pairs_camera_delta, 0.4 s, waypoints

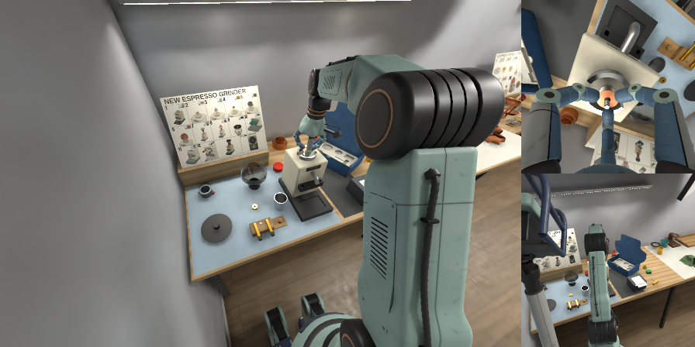R 182 -90 683, 0 69 73, -95 22 -21, 24, tips 0 -22 132, 17 9 133, -17 9 133. Base. Camera 1463, 0 -69 -72

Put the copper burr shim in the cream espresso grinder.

position x=+0 y=+2 z=+2 grip=-15 thumb thumb_x=+0 thumb_y=+3 thumb_z=-2 index index_x=-5 index_y=+0 index_z=-2 middle middle_x=+6 middle_y=-2 middle_z=-3 | base forward=+0 left=+0 turn_left=+0.0
